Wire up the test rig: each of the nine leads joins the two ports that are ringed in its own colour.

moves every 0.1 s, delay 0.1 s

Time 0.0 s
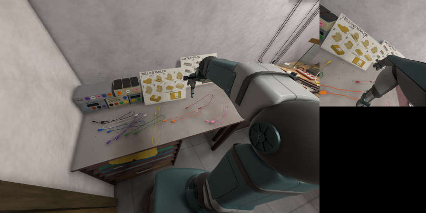C548 R549606379501600500505500600096t515488623i521606624m504606625e545535264

hold
R500497500
R500490500e500491500
R500481500e500482500
R500476500e500476500
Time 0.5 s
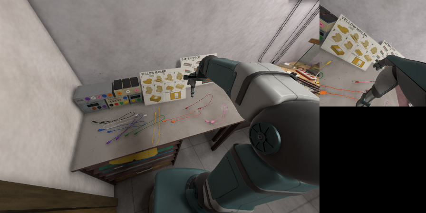C548 R549605379501600500505500600096t515488623i521606624m504606625e545536264

R500477500e500477500
R500480500e500478501
R500488500e500484501
hold
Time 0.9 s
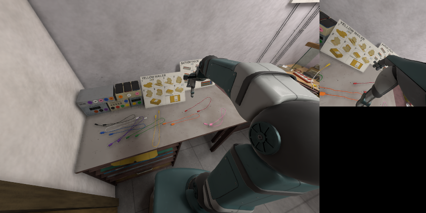C548 R549605379501600500505500600096t515488623i521606624m504606625e545536264

hold
hold
hold
hold
Rm500498500
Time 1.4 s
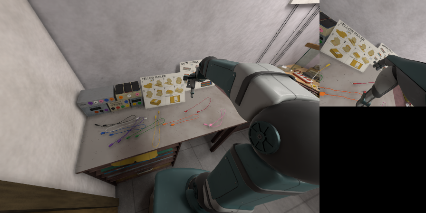C548 R549606379501600500505500600096t515488623i521606624m504606625e545535264

Ri498500500m500481499
Ri496500500m500456485
Ri495500500m501444462
Rm502458456
Ri498500500m502481468
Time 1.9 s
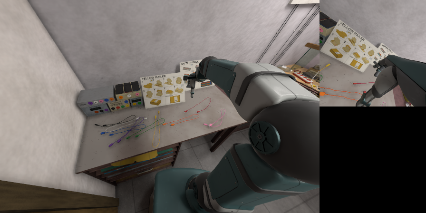C548 R549606379501600500505500600081t515488623i518606624m504562610e545535264

hold
Rm501498493
Rt500501500i499499500m500500495
R501504500t500511501i499489501
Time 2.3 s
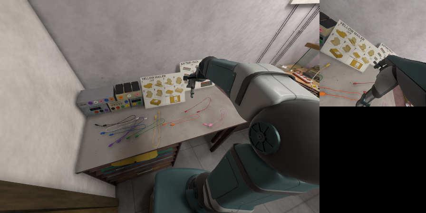C548 R549606379501600500505500600071t515488623i516605624m506543578e545535264

R501511499499500500500t500514501
R501525498t500514499i500485496
R502540497498501500500t500511493i500487489
R503552495497501500500t500513486i501486483
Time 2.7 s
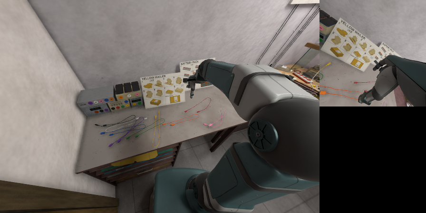C548 R549611379501600499505501600052t515501624i515592624m506544574e545535265

R503557495496501500500t500511485i501489487
R502559494497501500500t501511488i501490493
R502559494497501501500t501512494i501490498
R503557495497501500500t501508498i501495500
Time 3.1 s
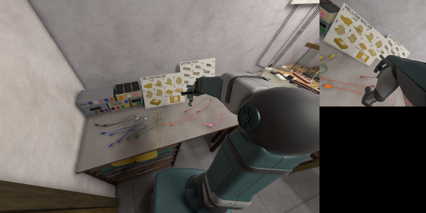C548 R550633377500600494506505600028t516516609i516575608m506544574e546536274

R503554496497501500500t501504499i501495500
R502544496497501500500
R502531496i500497500
R501516498t500502500
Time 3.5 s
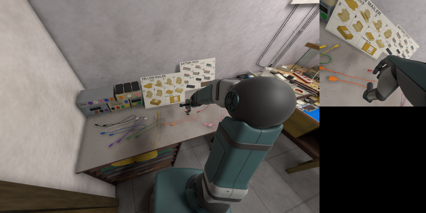C548 R551655375500599490507510599017t517524606i517568608m506544574e547540286

R501506499500500500500t500503500
Rt499500500
Rt500502499i501496498m500500499
Rt500501500i500499499m500499500
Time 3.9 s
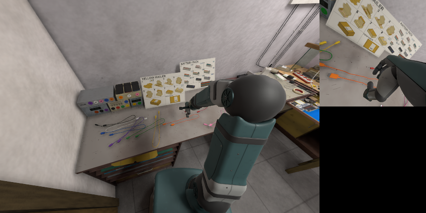C548 R551659374500599489508511599014t517526606i517567608m506544574e548541289

Rt500503500i500497499m500500499
Rt500501501i499502501m500500501 B499500500
B491500500
B477500500
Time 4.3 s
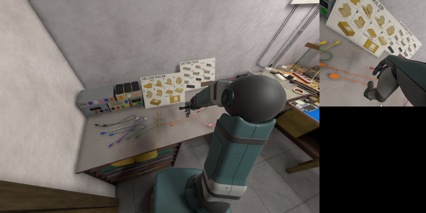C548 R551659374500599489508511599011t517528606i518565607m506543574e548541289

Ri500501500 B461500500
B449500500
B441500499
B438500499
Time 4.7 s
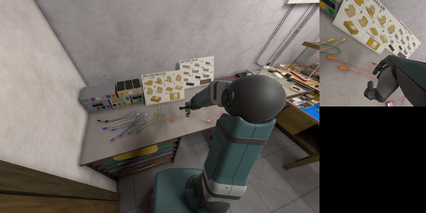C548 R551659374500599489508511599012t517528607i517567608m506543575e548541289

B440500499
B447500500
B458500500
R500501502 B473500500
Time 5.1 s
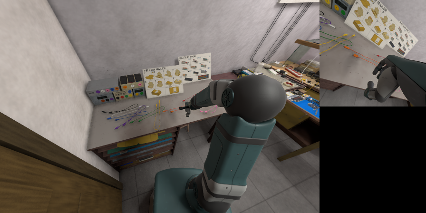C548 R551659374500599490508510599012t517528607i517567608m506543575e548541287

B489500501
B499500506
B502500516
B500500529
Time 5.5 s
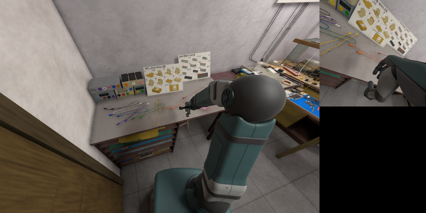C548 R551659374500599490508510599012t517528607i517567608m506543575e548541289

R499499498 B500500541
B500500551
R499500501 B500500560
B500500568
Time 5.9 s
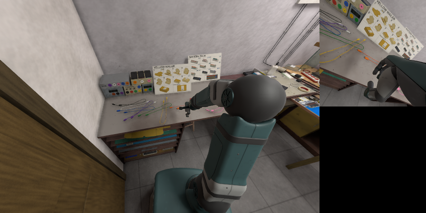C548 R551659374500599489508511599012t517528607i517567608m506543575e548541289

B500500574
B500500579
R499500500 B500500582
B500500584
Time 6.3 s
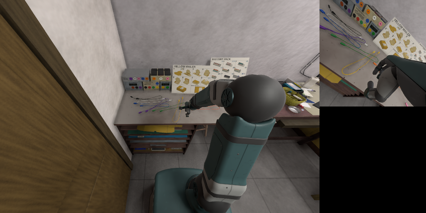C548 R551659374500599489507511599012t517528607i517567608m506543575e548541289

B500500584
B500500583
B500500579
R500500500 B500500573
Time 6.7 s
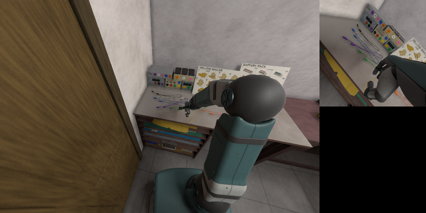C548 R550659374499599489507511599012t517528607i517567608m506543575e547541289

B500500567
B500500559
R500500500 B500500550
R501500500 B500500539
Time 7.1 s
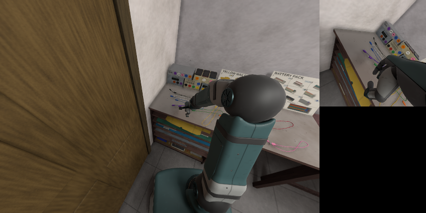C548 R550659374499599489507511599012t517528607i517567608m506543575e548541289

B500500528
B500500516
R501500500 B502500506
B510500501
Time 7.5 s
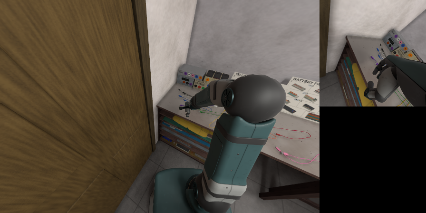C548 R551659374500599489507511599012t517528607i517567608m506543575e548541289

B523500499
B537500499
B549500500
B558500500
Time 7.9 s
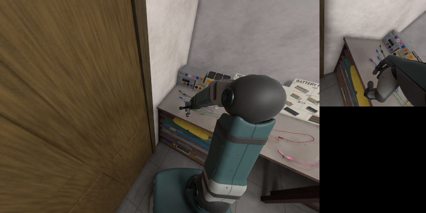C548 R551659375500599490508510599012t517528607i517567608m506543575e548541290

B564500500
B567500500
B566500500
B562500500
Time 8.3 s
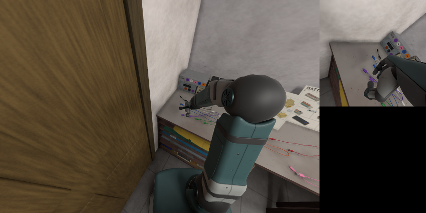C548 R551659374500599489508511599012t517528607i517567608m506543575e548541289

B555500500
B545500500
B532500500
B517500500
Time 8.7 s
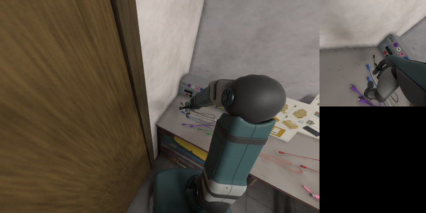C548 R551659374500599489508511599012t517528607i517567608m506543575e548541289

B505500497
B499500487
B499500471
B500500454
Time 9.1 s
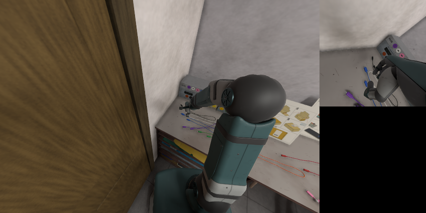C548 R551659374500599489508511599012t517528607i517567608m506543575e548541289

R501501501 B500500442
R501500500 B500500432
B500500426
R501500500 B500500422
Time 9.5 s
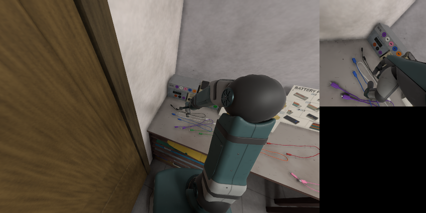C548 R551659374500599489508511599012t517528607i517567608m506543575e548541289

R501500500 B500500423
B500500428
B500500435
B500500446
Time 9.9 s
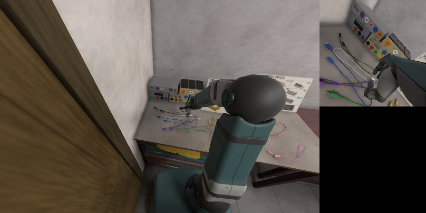C548 R551659374500599489508511599012t517528607i517567608m506543575e549541289

R500500500 B500500459
B500500474
R499500500
hold
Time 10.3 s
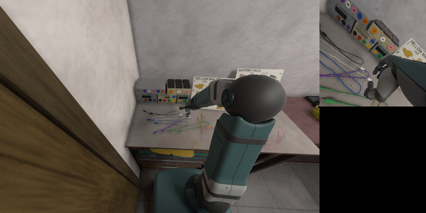C548 R551659374500599489508511599012t517528607i517567608m506543575e548541289

R499500500
hold
hold
R499500501
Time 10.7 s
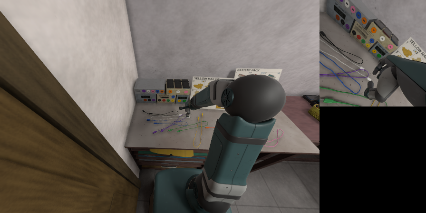C548 R551659374500599489508511599012t517528607i517567608m506543575e548541289

R492501503501501502500
R482503507501502504500
R466507513502504507500
R452510519503506510500
